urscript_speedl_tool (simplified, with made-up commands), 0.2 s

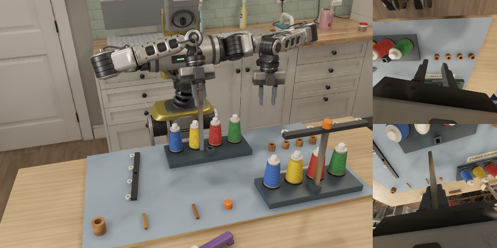R 25 500 1010, 9 91 -41, 98 0 22, 14. L 281 579 1157, 0 99 -10, 100 0 -4, 34. Base. Camera 1652, -2 50 87, 100 4 0

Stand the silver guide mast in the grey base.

right: speedl(in_tool([0.069, 0.109, -0.018, 0.00, 0.00, 0.00]), a=5)
right: rq_move(255)
left: speedl(in_tool([0.000, 0.000, 0.000, 0.00, 0.00, 0.00]), a=5)
left: rq_move(176)
set_base([0.000, 0.000, 0.00])
